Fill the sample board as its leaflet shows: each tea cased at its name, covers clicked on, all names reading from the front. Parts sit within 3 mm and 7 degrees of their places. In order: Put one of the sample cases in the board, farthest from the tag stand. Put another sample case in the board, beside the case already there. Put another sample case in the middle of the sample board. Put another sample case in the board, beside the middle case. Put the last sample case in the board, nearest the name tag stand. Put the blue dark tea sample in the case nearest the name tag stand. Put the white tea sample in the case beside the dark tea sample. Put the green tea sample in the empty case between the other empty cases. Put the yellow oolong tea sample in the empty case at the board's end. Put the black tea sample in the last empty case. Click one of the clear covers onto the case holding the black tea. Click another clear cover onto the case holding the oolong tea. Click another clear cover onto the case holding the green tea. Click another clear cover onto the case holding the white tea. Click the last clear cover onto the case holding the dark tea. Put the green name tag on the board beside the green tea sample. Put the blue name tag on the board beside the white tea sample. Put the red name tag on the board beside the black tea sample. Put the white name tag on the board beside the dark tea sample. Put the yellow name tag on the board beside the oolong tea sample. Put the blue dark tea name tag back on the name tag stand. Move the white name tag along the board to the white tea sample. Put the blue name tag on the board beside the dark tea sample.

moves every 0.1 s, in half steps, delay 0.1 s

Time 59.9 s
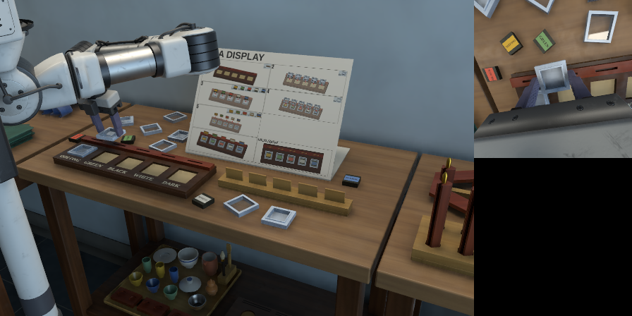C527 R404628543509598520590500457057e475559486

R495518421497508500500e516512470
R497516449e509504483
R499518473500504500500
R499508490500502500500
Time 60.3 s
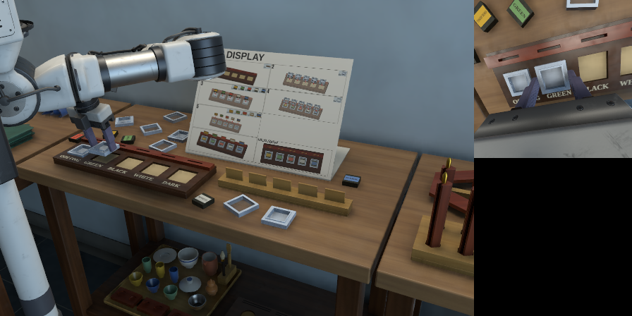C527 R403631529510598519589500454057e478560480

hold
hold
hold
R503508503
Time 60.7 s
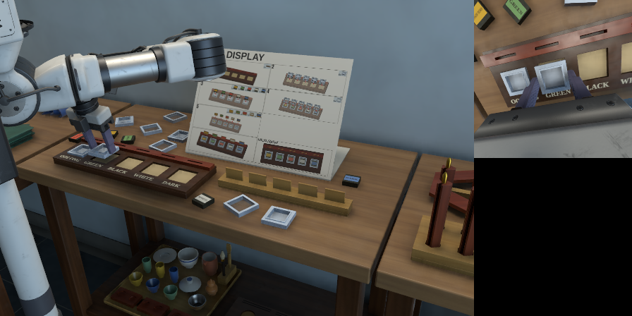C527 R403633527510598519588500453057e479560480

R503516503
R501518501
R500514500
R500512500
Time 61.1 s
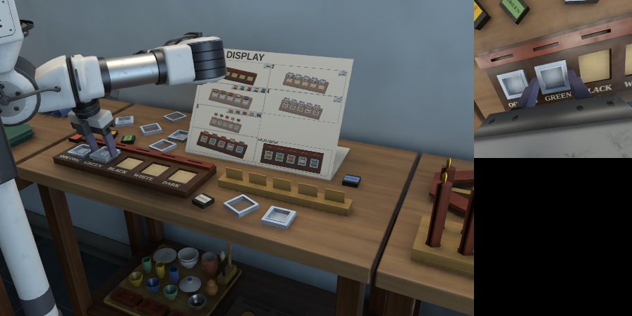C527 R403636528510598519588500453057e479562480

R500512500
R500508500
hold
hold
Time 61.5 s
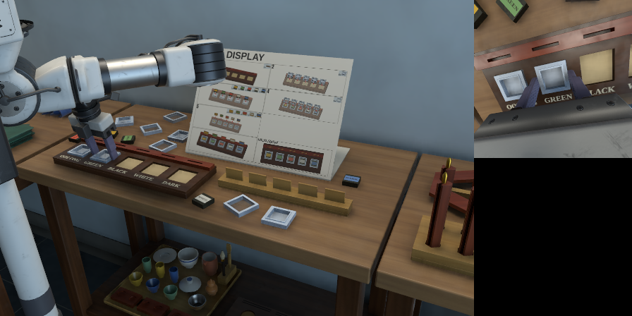C527 R403637528510598519588500453057e478563480

R500502500500500500510
R500502500500500500509
hold
hold
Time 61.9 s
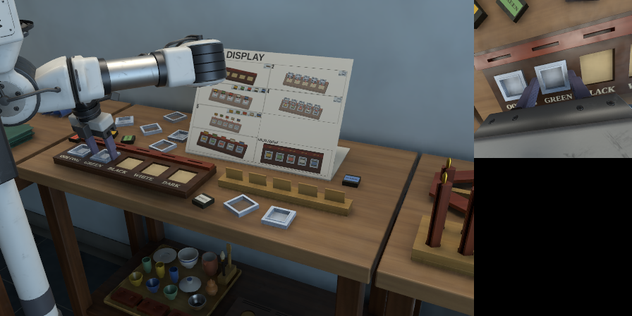C527 R403637528509598519588501453057e479563479

hold
hold
R500492500
R500478500
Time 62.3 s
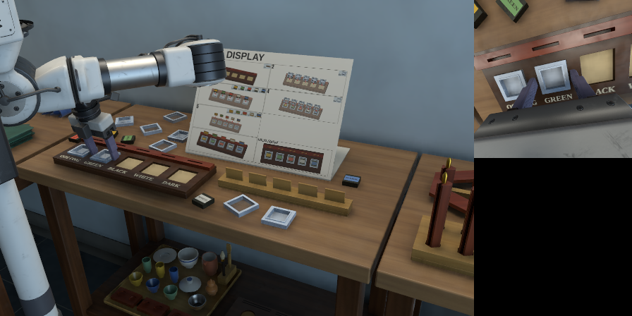C527 R403637528510598519588500453066e478563480

R500468517499496501500
R498466547496486501500
R495472575494478503500
R495482595494476503500
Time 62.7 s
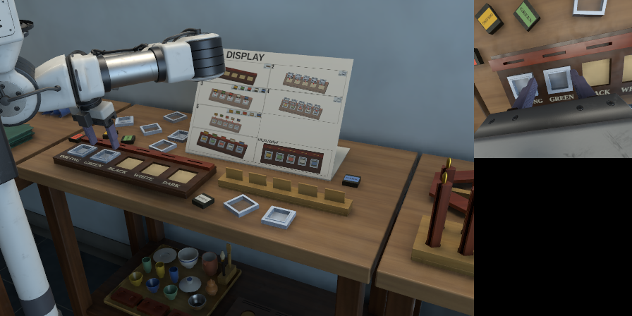C527 R403631534508598517591500459066e478560481

R495492603493474501500
R495496606491474503500
R495498606491476503500
R497500605494476503500e457496559
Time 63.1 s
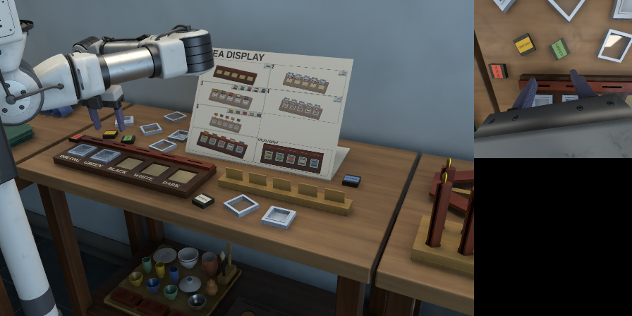C527 R401629556503599512597500477066e472561492

R495500606496474501500e452496562
R495500606494474500500e445500563
R495506606492474500500e437512562
R495508606494474500500e428510566
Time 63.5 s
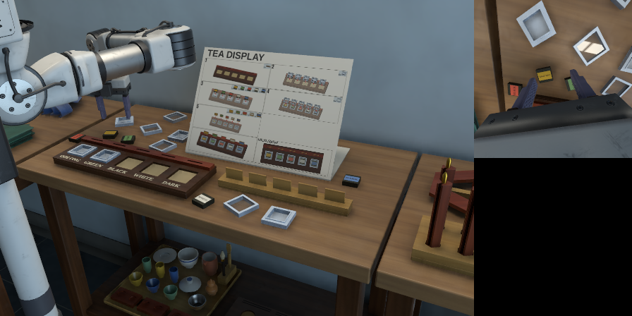C527 R400629579500600507600500495066e461561505

R497518596494476500500
R498526581494478500500
R498530558496482499500
R498526530497486497500
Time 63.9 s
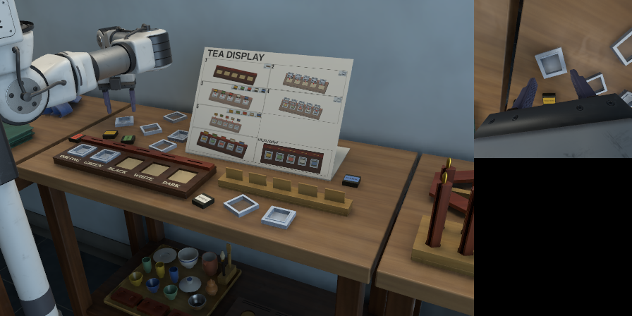C527 R399633598499600502599501513066e446565517

R501518510499492499500
hold
hold
R499500501501500499500
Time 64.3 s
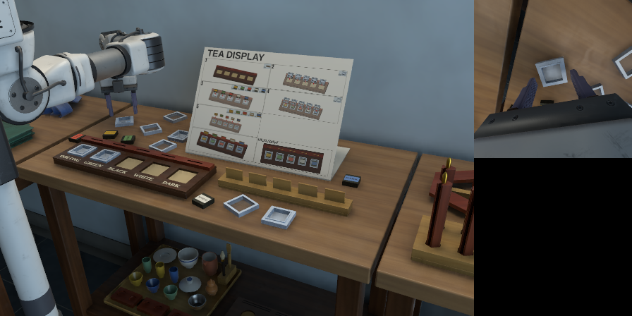C527 R399636601499600500598501518066e441567520

hold
R499508499
R499522499
R499530499
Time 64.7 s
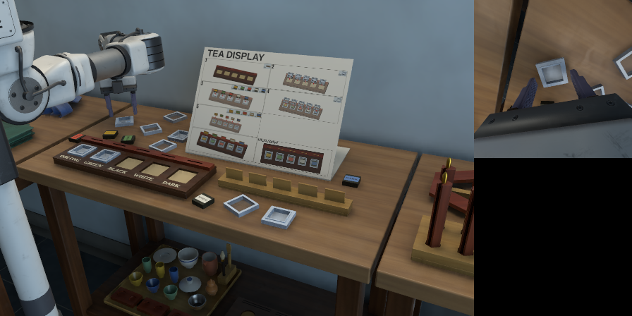C527 R399637601500600501598500518066e441567520

R499526501
R500516500
R500508500
hold
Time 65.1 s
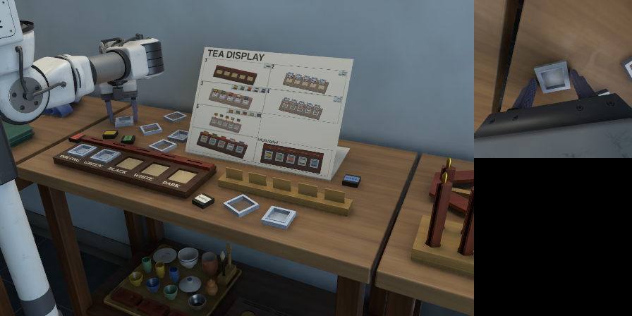C527 R399642601500600501598500518066e440570520

hold
hold
R500500500500498500482
hold
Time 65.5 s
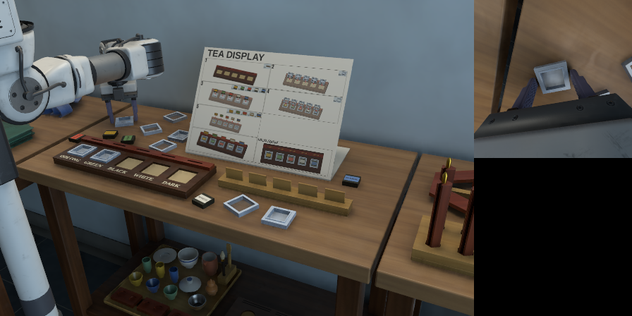C527 R399642601500600501598500518066e440570520

R500500500500500500500
hold
hold
hold
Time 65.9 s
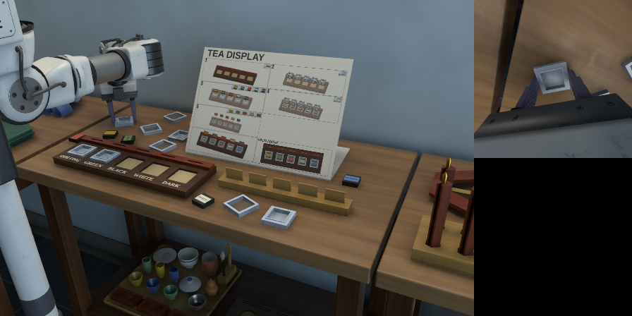C527 R399642601500600501598500518057e440570520

R500492500
R500480500
R503462489500504500500
R509446469500512500500
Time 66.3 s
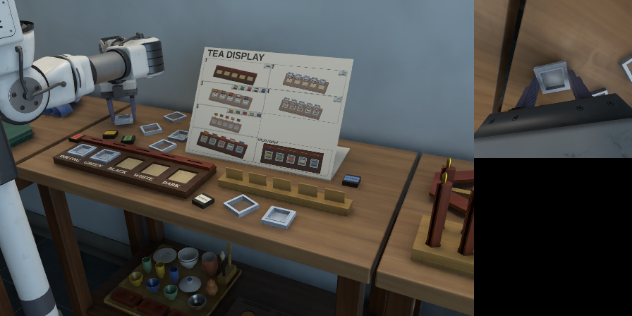C527 R399639601500600501598500518057e440570520

R514446444500520500500e557466466
R522460417499522501500e574472449
R527476400497522500500e578480440
R530488394497522500500e575488434
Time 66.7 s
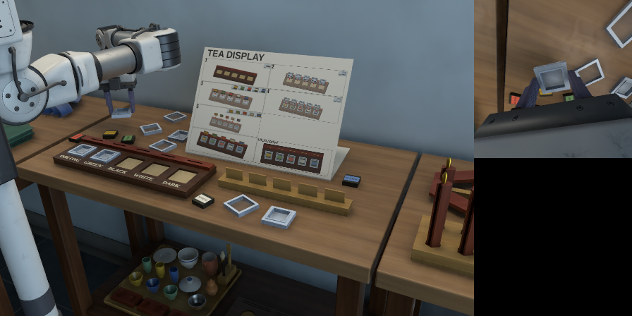C527 R403629587500600501600500504057e452564513

R529494393499522501500
R527498391499522501500
R529500393499524501500
R527502394497524500500e556496420
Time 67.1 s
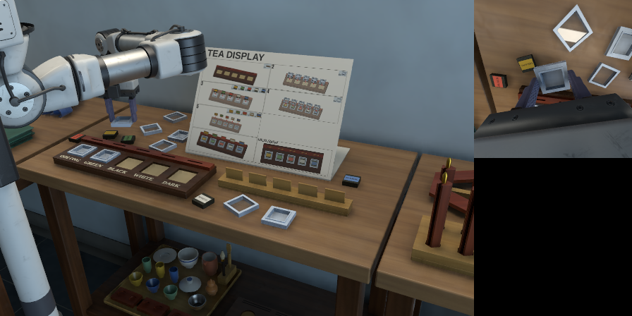C527 R409628564500600501599500488057e468562497

R527502394497522500500e550492420
R529502393497522500500e546492415
R529504393499522501500e541498408
R529504393500522500500e537498404
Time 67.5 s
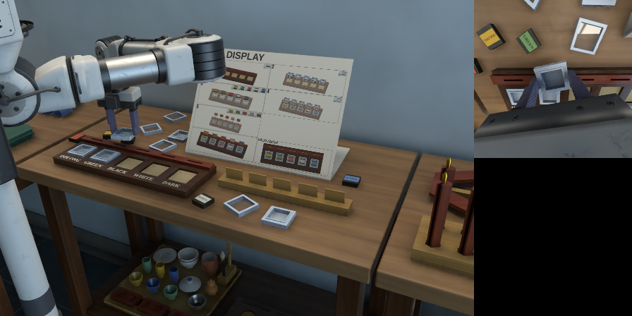C527 R415628541500600501596500471057e479561480

R527508400500522500500e529500407
R523514412497520500500e523502415
R516518436497516500500e514504441
R510518465500512500500
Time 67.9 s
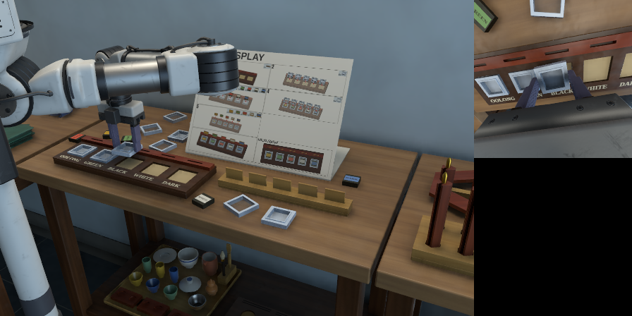C527 R421631521500600501590500457057e485561460

R504512484500508500500
R500506494
R500502500
hold
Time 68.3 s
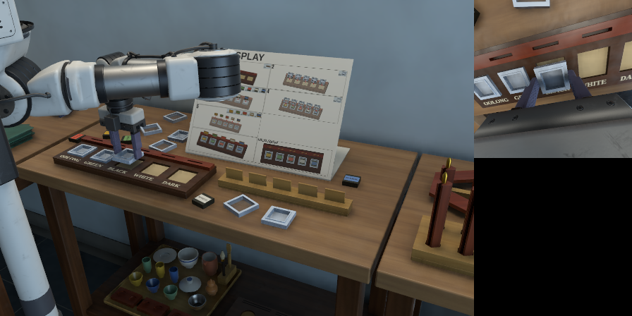C527 R422633518500600501588500453057e486562455

hold
R501508501
R501516501
R501518501
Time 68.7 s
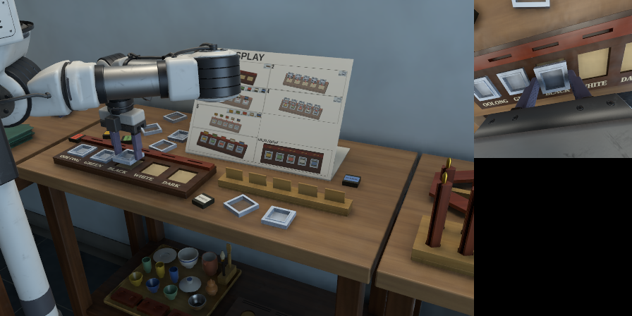C527 R422634518500600500588500453057e486562455

R500514500
R500512500
R500512500
hold
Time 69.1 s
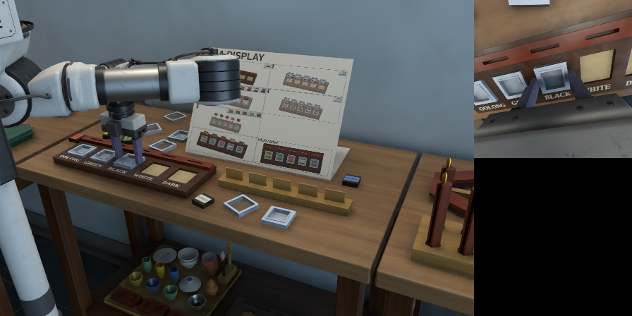C527 R422637518500600500588500453057e486564455

hold
hold
R500500500500500500510
R500500500500500500509
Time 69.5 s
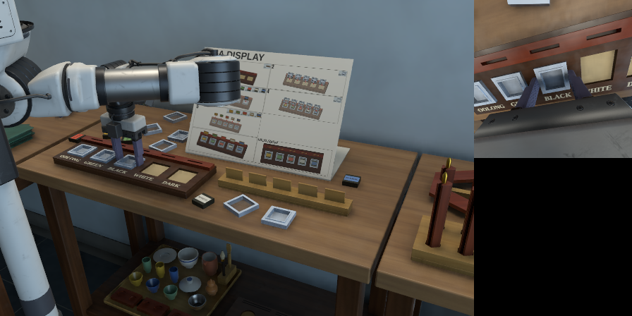C527 R422638518500600501588500453057e486565455

hold
hold
hold
hold
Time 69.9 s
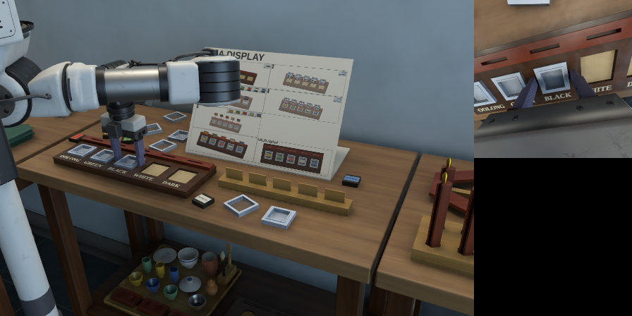C527 R422638518500600501588500453066e486565455

R500492500
R500478500
R507468513
R521466535
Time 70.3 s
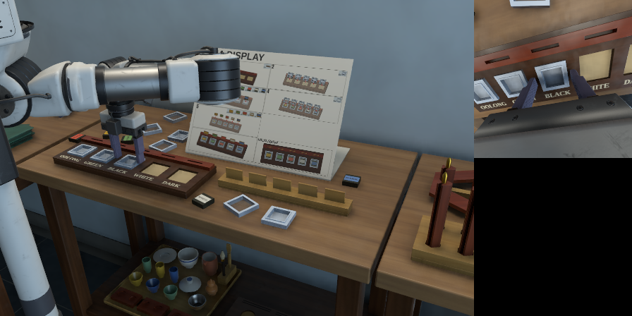C527 R422635518500600501588500453066e486564455

R534474560499502499500
R543484575e494490537
R548492582e493494541
R549496584e491498540
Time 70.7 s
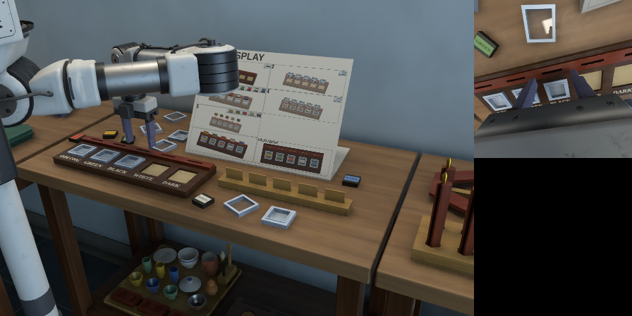C527 R430630532501600500588499452066e485561460

R549500584500502497500e488498545
R549502584e486502551
R549504584500502497500e484502549
R549508584e480508551
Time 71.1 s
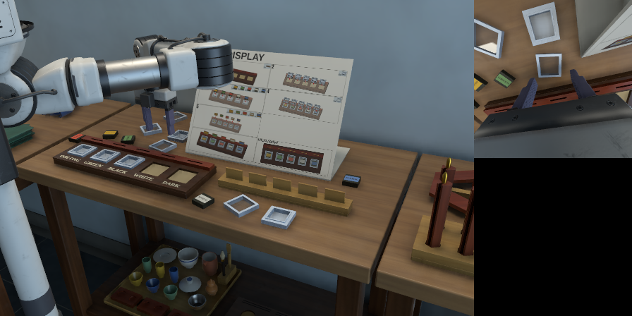C527 R439630548502600499587498451066e483561469

R545516577e480508551
R536526565500502497500
R525526545
R514524523
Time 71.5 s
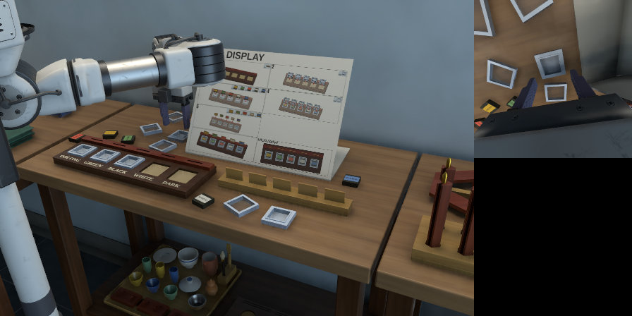C527 R448633565503600498587497450066e478563480

R506518509
hold
hold
hold
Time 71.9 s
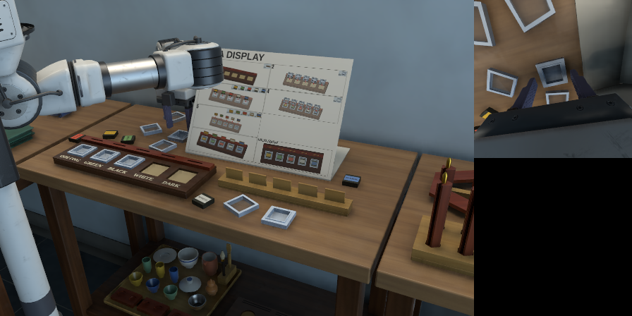C527 R450636567503600499587497450066e477565483

R500514500
R500528500
R500530500
R499524499
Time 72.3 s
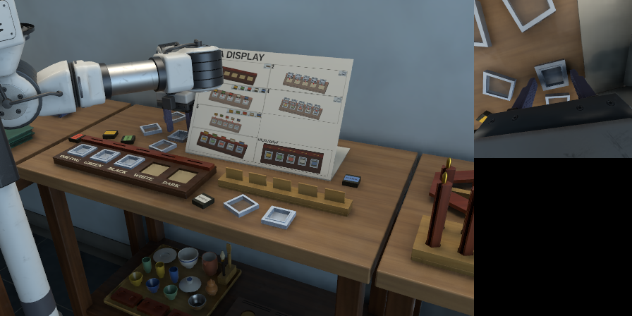C527 R450639567503600499587497450066e477567483

hold
R500504500
hold
hold
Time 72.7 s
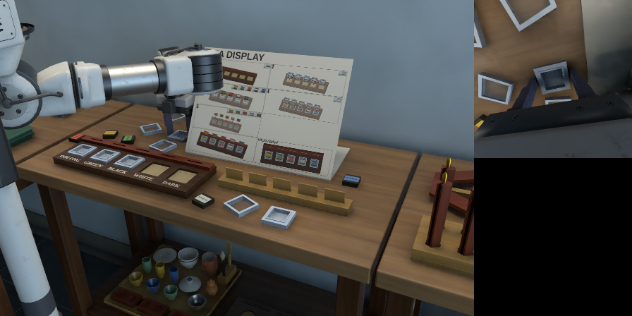C527 R450642567503600499587497450066e477569483

R500500500500500500482
hold
hold
hold
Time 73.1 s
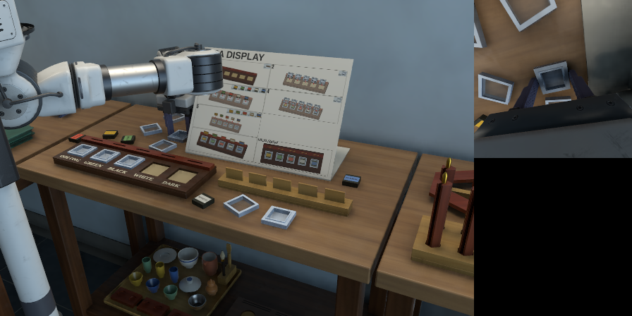C527 R450642567503600499587497450058e477569483

hold
hold
R500498500
R500486500
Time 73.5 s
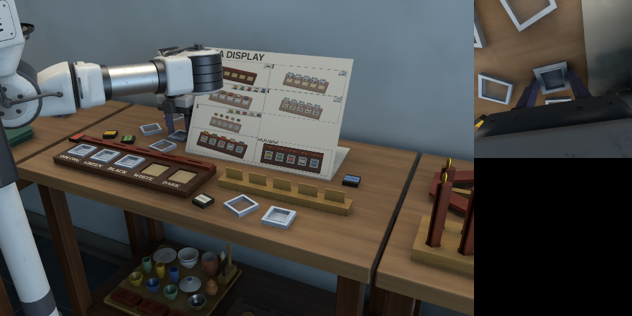C527 R450642567503600499587497450057e477569483

R499472496e503476497
R489456477e510472482
R476446453e517470466
R472444432e524468448
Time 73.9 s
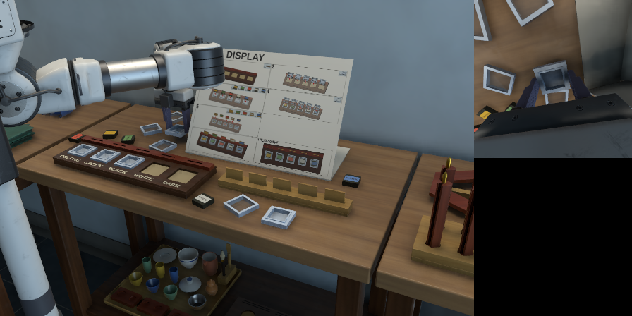C527 R449637565503600499587497450057e478565481

R476448416499498501500
R481462404
R484478395e523478418
R486490392
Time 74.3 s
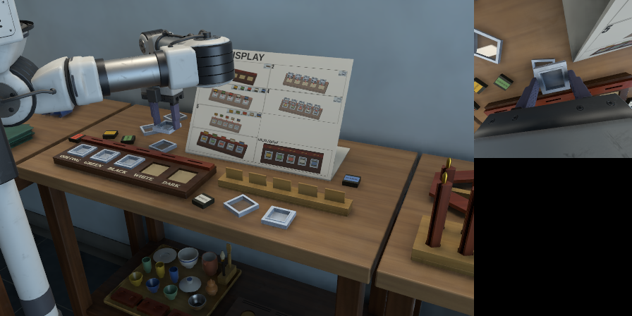C527 R443626545503600500587497451057e483559468

R488496391497498500500
R491504391
R492514395500498500500e506498407
R493526411
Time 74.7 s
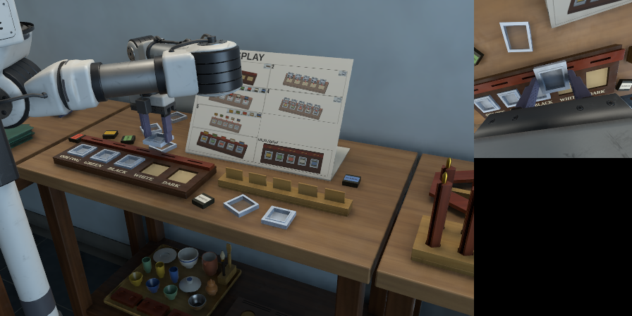C527 R441626522504600499588496452057e487557448

R495536429499498501500
R496532453
R499520473
hold
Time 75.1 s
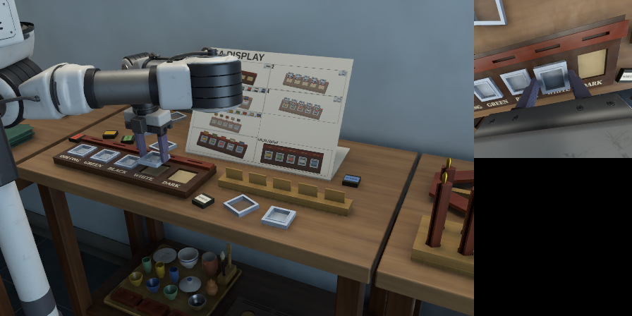C527 R440632509503600499588497453057e487559434

R500502497
hold
hold
R500508500
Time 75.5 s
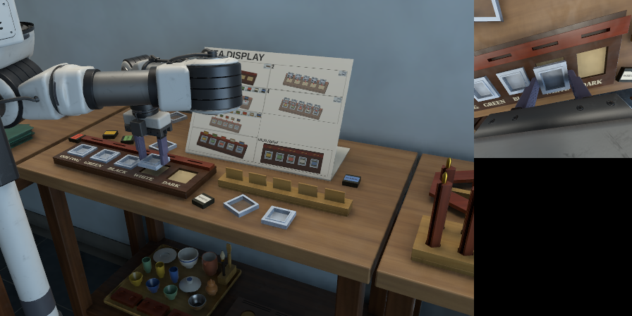C527 R440633508503600499588497453057e487560433

R500516500
R500516500
R500514500
R500512500
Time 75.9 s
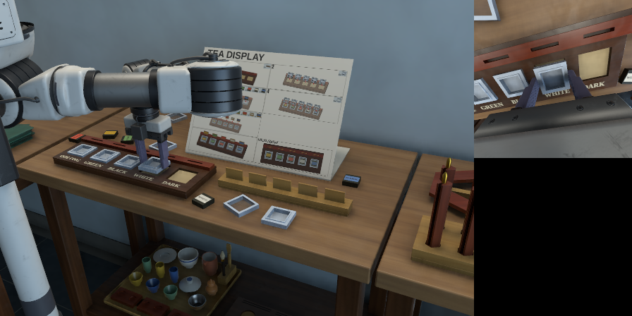C527 R440635508503600499588497453057e487561433

R500512500
hold
hold
R500500500
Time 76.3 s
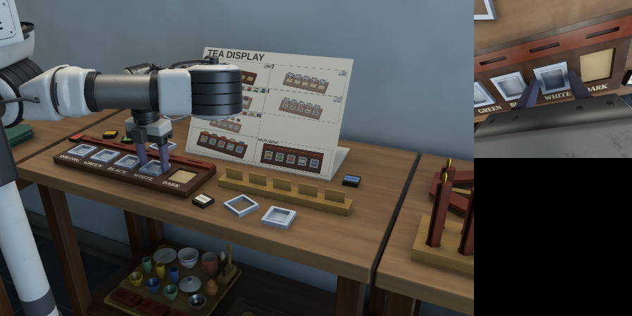C527 R440638508503600499588497453057e487563433

hold
R500500500500500500510
R500500500500500500509
hold
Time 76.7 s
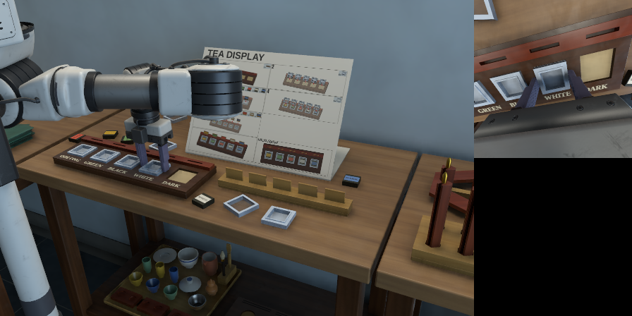C527 R440638508503600499588497453057e487563433

hold
hold
hold
R500498500
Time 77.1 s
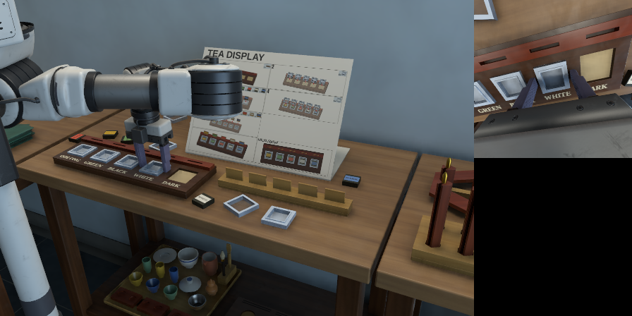C527 R440638508503600499588497453066e487563433

R500486500
R506472497
R528466480e495472460
R553468462e489466424
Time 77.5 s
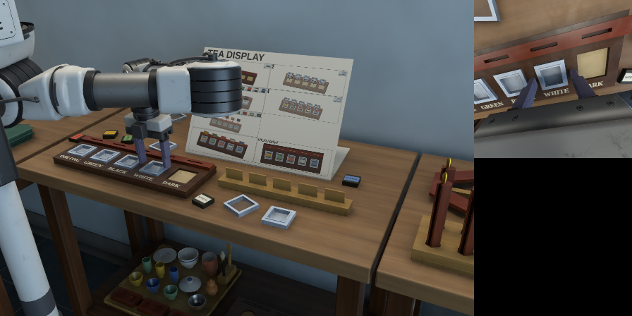C527 R441634507503600499588497453066e486561433

R574478447501498501500e478474398
R588488438e469484387
R592496434e464488392
R594498435499500501500e462490408
